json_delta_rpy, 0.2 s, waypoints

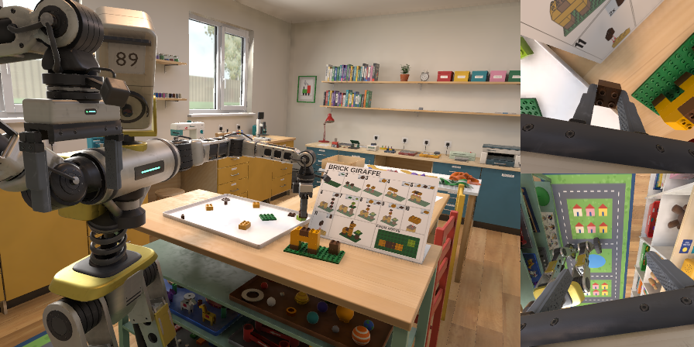R 279 -373 382, 0 0 -100, 0 -100 0, 110. L 403 530 95, 0 0 -100, 31 -95 0, 31. Base. Camera 657 -727 514, -32 92 -21, 94 33 4

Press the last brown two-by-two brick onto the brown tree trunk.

{"right": {"position": {"x": -0.1, "y": -0.1, "z": -0.1}}, "left": {"position": {"x": 43.9, "y": -28.1, "z": 3.5}, "rotation": {"roll": 0.3, "pitch": -0.3, "yaw": -6.7}, "grip": 0.19}}
